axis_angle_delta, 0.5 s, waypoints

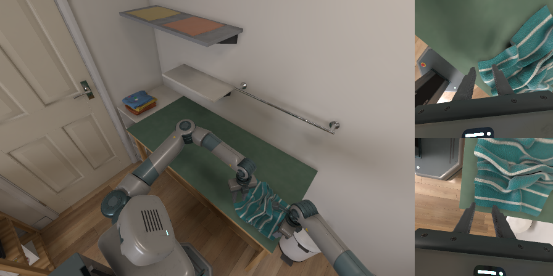R 504 -291 71, 0 7 -100, 100 3 0, 42. L 509 -63 71, -5 -5 -100, 82 -58 -1, 42. Base. Camera 68 -214 995, 52 44 -73, 66 -75 2

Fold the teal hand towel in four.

right position: 0.1 0.3 -2.4; rotation: -0.60 0.11 0.80 0.2
left position: 0.3 -1.6 -1.9; rotation: -0.24 -0.94 -0.24 0.3
base: 0.0 0.0 0.0
